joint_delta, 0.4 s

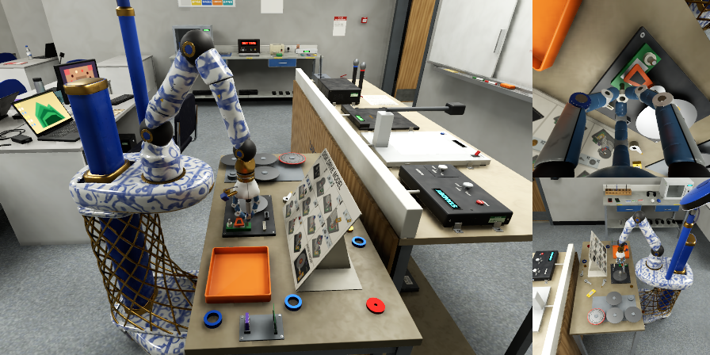R joints 12 29 -2 131 3 19 -127, 390 -80 867, 1 0 -100, -35 93 0, 11, tips 0 -12 146, 12 8 146, -12 7 146. Torso joints 576. Base. Camera 587 -980 1512, -13 87 -47, 99 14 0

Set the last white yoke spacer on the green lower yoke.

R500507501500500492501489t500507497i491494495m511494494 B500500500
